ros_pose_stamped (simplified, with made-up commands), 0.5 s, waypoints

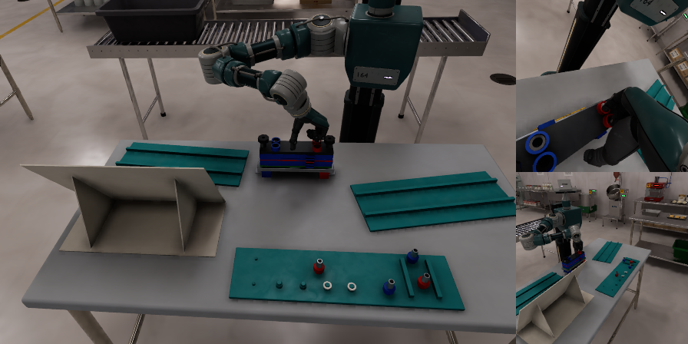R 343 -150 126, 9 -9 -99, -73 67 -13, 49, tips 15 1 124, 15 88 126, 6 43 75, -10 41 66, -22 39 60. Base. Camera 1182 -18 751, -71 -24 -66, -29 96 -4
pose: {position: {x: 0.3428, y: -0.1500, z: 0.1261}, orientation: {x: -0.403, y: 0.913, z: -0.060, w: 0.025}}
gripper: {position: 0.0494}
thumb: {thumb_x: 0.0153, thumb_y: 0.0014, thumb_z: 0.1242}
index: {index_x: 0.0147, index_y: 0.0884, index_z: 0.1259}
middle: {middle_x: 0.0058, middle_y: 0.0434, middle_z: 0.0748}
ring: {ring_x: -0.0102, ring_y: 0.0405, ring_z: 0.0657}
little: {little_x: -0.0216, little_y: 0.0389, little_z: 0.0595}
base: {forward: 0.0000, left: 0.0000, turn_left: 0.000}

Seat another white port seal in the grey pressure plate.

pose: {position: {x: 0.3439, y: -0.1506, z: 0.1418}, orientation: {x: -0.403, y: 0.913, z: -0.060, w: 0.026}}
gripper: {position: 0.0537}
thumb: {thumb_x: 0.0158, thumb_y: 0.0015, thumb_z: 0.1242}
index: {index_x: 0.0142, index_y: 0.0980, index_z: 0.1240}
middle: {middle_x: 0.0058, middle_y: 0.0434, middle_z: 0.0746}
ring: {ring_x: -0.0103, ring_y: 0.0406, ring_z: 0.0648}
little: {little_x: -0.0210, little_y: 0.0390, little_z: 0.0591}
base: {forward: 0.0000, left: 0.0001, turn_left: 0.000}
